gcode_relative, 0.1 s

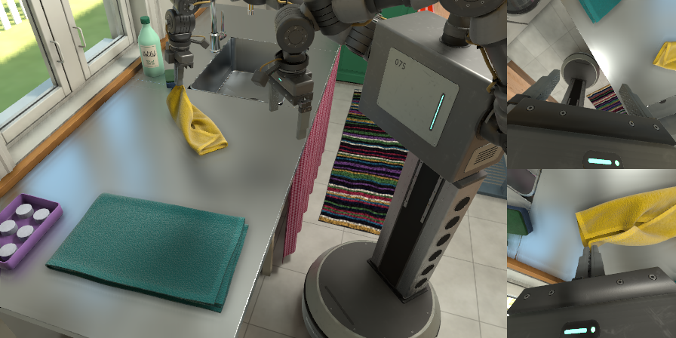R 532 -624 126, 13 -5 -99, -12 99 -7, 2. L 453 -60 299, 0 0 -100, 0 -100 0, 110. Camera 862 563 821, -34 -66 -67, -89 46 1

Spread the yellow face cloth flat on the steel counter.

T1 G91 G1 X-4.8 Y-1.7 Z-8.6 A0.0 B0.0 C0.0 S0.0
